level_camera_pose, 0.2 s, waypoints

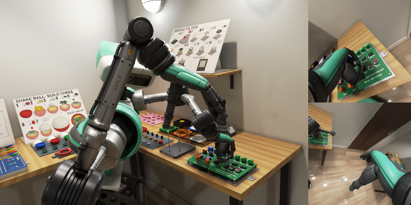R 73 159 501, 0 100 -1, 100 0 7, 96, tips 15 -12 123, 21 106 124, 4 106 125, -13 107 122, -28 104 102. L 243 439 828, 3 100 2, -78 3 -63, 6, tips 19 -31 107, 18 -61 108, 7 -44 64, -10 -42 57, -22 -41 52. Base. Camera 486, -2 21 98, 100 9 0
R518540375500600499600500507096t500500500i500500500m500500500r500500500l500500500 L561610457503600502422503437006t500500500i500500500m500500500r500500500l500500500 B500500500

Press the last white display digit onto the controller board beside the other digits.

L561611457506600495420502440000t500497498i501505498
